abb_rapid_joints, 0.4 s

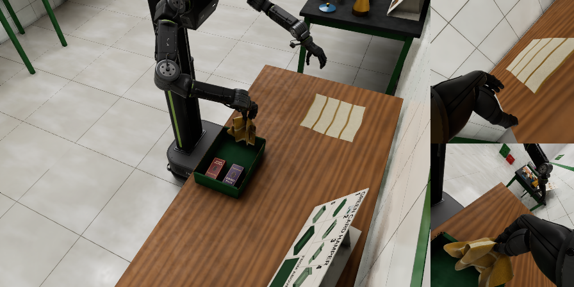R joints 41 62 -63 88 104 -60 -79, 445 -293 965, 0 -5 -100, 3 100 -5, 0, tips 13 31 106, 18 42 105, 3 41 106, -11 38 102, -23 40 92. L joints 29 35 -42 80 27 -41 24, 602 225 933, 13 -3 -99, -97 18 -14, 62, tips 12 -2 105, 18 -77 105, 3 -77 105, -11 -77 102, -23 -76 91. Torso joints 907. Base. Camera 902 -1317 2075, -35 56 -75, 89 46 -7
T_ROB_R: MoveAbsJ [41.1,61.7,-63.3,87.8,103.8,-60.3,-78.8], vmax, fine, tool0;
T_ROB_R: g_MoveTo 0.0;
T_ROB_R: Set_thumb [12.6,31.0,105.7];
T_ROB_R: Set_index [18.3,42.0,105.4];
T_ROB_R: Set_middle [2.6,41.1,105.9];
T_ROB_R: Set_ring [-10.6,38.1,102.0];
T_ROB_R: Set_little [-23.2,40.0,91.9];
T_ROB_L: MoveAbsJ [28.9,34.7,-42.0,79.6,27.5,-41.3,24.0], vmax, fine, tool0;
T_ROB_L: g_MoveTo 62.0;
T_ROB_L: Set_thumb [12.5,-2.0,104.7];
T_ROB_L: Set_index [17.6,-76.6,105.4];
T_ROB_L: Set_middle [3.3,-76.7,105.3];
T_ROB_L: Set_ring [-10.5,-76.9,102.3];
T_ROB_L: Set_little [-23.0,-76.3,90.6];
Set_torso [906.8];
Set_base [0.0,0.0,0.0];

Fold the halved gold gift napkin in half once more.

T_ROB_R: MoveAbsJ [43.1,55.3,-67.3,92.1,93.6,-58.0,-67.3], vmax, fine, tool0;
T_ROB_R: Set_thumb [13.6,47.9,99.9];
T_ROB_R: Set_index [17.1,35.3,102.8];
T_ROB_R: Set_middle [3.7,37.4,103.3];
T_ROB_R: Set_ring [-10.6,37.9,101.9];
T_ROB_R: Set_little [-23.2,40.2,91.9];
T_ROB_L: g_MoveTo 62.2;
T_ROB_L: Set_thumb [12.5,-1.8,104.7];
T_ROB_L: Set_index [17.5,-76.8,105.4];
T_ROB_L: Set_middle [3.3,-76.9,105.7];
T_ROB_L: Set_ring [-10.5,-77.1,102.3];
T_ROB_L: Set_little [-23.1,-76.5,90.6];
Set_base [0.0,-0.1,0.0];
